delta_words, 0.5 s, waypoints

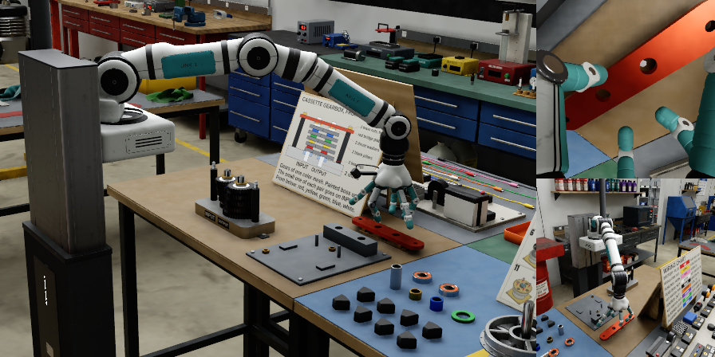R 340 754 2042, 0 100 0, 81 0 58, 65, tips 0 -41 143, 111 -36 131, 24 33 143, -24 33 143, -113 -37 129. Base. Camera 817, 0 31 95, 100 -2 0

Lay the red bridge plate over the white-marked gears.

R left 1 down 52 close 1i502499498m500500500r500500500l500500500 B500500500
